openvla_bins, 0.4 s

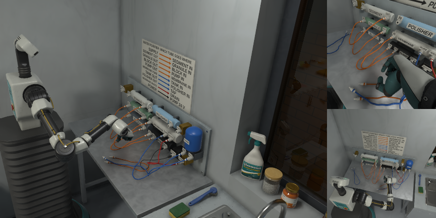R -264 193 1831, -38 69 61, 57 -34 75, 6, tips 18 32 107, 18 62 108, 6 43 74, -10 40 66, -21 39 59. Base. Camera 1970, 5 -90 -44

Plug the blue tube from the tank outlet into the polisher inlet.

128 128 128 128 128 128 17 128 128 128 128 128 128 128 128 128 128 128 128 128 128 128 132 178 94
